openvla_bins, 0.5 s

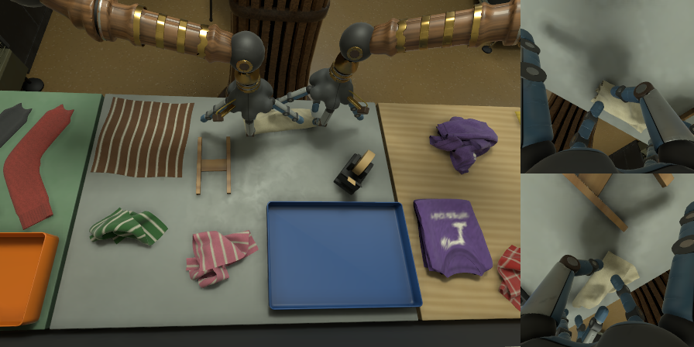R -25 -158 856, 2 36 93, 3 -93 36, 27, tips 0 -23 179, 146 0 157, 0 23 179, -146 0 157. L 179 -189 886, -15 38 91, -3 92 -39, 26, tips 0 22 179, 143 0 160, 0 -23 178, -146 0 157. Base. Camera 800, 7 -37 -93

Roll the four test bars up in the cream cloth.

130 132 139 130 128 128 36 128 128 128 128 128 128 128 128 128 128 128 128 125 134 138 130 129 128 34 128 128 128 128 128 128 128 128 128 128 128 128 128 128 128
